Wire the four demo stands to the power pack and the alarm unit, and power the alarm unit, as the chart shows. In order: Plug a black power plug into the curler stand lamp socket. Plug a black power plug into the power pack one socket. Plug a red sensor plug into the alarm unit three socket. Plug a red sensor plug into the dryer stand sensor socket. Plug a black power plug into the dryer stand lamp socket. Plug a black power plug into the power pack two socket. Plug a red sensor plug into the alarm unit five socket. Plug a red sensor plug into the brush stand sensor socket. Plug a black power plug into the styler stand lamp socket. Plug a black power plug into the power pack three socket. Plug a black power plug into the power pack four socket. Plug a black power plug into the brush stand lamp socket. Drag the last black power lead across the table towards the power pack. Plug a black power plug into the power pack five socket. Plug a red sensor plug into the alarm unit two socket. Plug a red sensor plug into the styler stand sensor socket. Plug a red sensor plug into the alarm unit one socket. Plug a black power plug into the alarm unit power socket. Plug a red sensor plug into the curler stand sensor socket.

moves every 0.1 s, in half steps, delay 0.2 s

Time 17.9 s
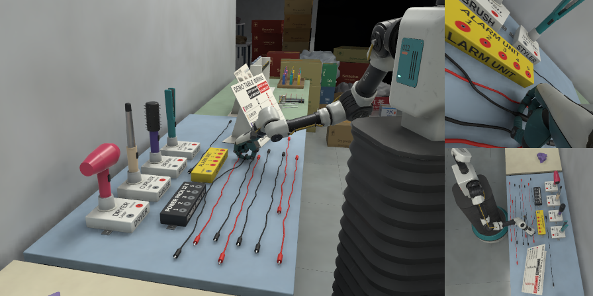C520 R525641611508599515413500550001t517534606i518556608m506545563r490543556l478542551e621576581

Rt500503499i500496498
Rt500500501i499500500
Rt500498500i500502500
Rt500495501i500504500
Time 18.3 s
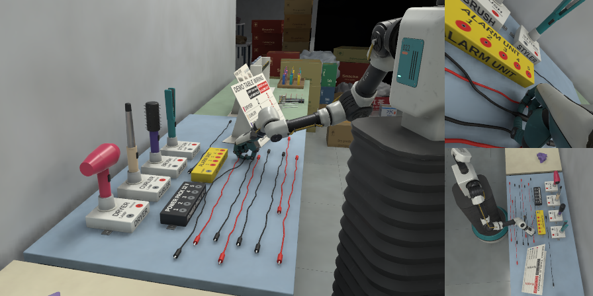C520 R525641611509598515413500550002t517534607i518556608m506545563r490543556l478542551e621576581

Rt500493500i499508499m500499503r500499502l500499501
Rt500496499m500499506r501497503l501497503
Rt500500499i499504500r500498506l501498505
Rm500500506r500499504
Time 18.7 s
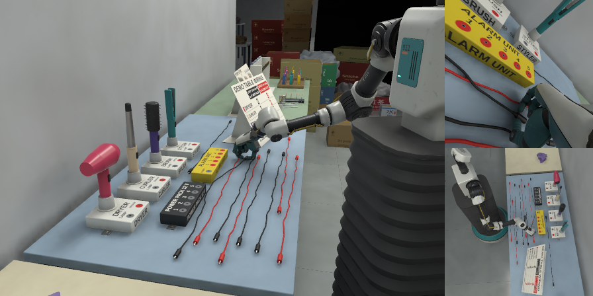C520 R525641611509598515413500550009t517529608i518561608m506545563r490543556l478542551e621576581

R502494499t500502500m500500505l500500502
R502490499m500499505r500500502l500500503
R500486497r500500502
R499482498r500500502l500500503
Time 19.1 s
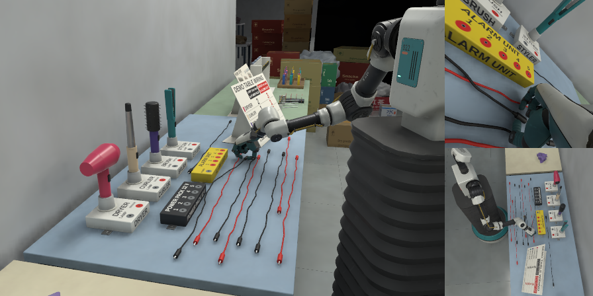C520 R525640611509598515413500550011t517529607i517565608m506544572r490540562l478539556e621575581

R500482497r500500502
Rr500500502
Rr500500502l501500501
hold
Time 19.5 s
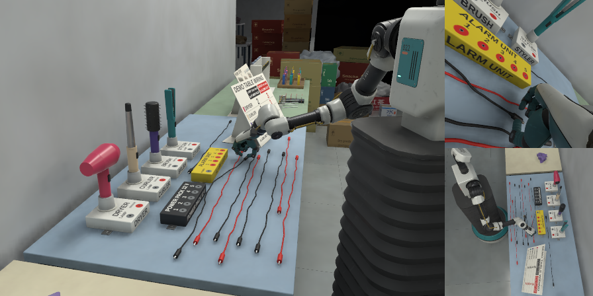C520 R525638611509598515413500550010t517530607i517565608m506543574r490540564l478539559e622574583

hold
R499488498508500497500t500497500i500502500
R499480498517498492500
R498484497525496486500
